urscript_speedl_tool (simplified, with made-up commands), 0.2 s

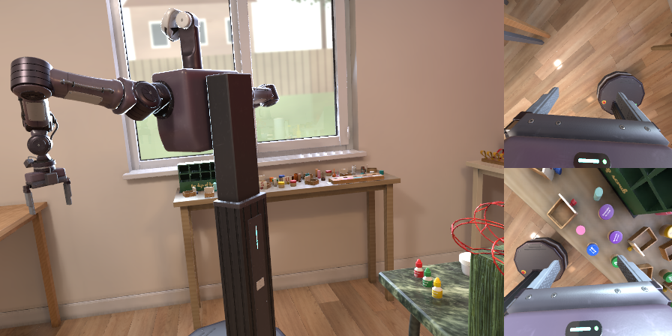R -152 350 1940, 0 100 0, 52 0 85, 110. L -698 292 1198, 0 100 0, 58 0 81, 110. Base. Camera 481, -1 17 98, 100 7 0

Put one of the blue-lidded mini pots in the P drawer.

right: speedl(in_tool([-0.015, 0.022, 0.063, 0.00, -0.01, 0.04]), a=5)
right: rq_move(93)
left: speedl(in_tool([0.000, -0.002, 0.001, 0.00, 0.00, 0.00]), a=5)
left: rq_move(0)
set_base([0.000, 0.000, 0.00])
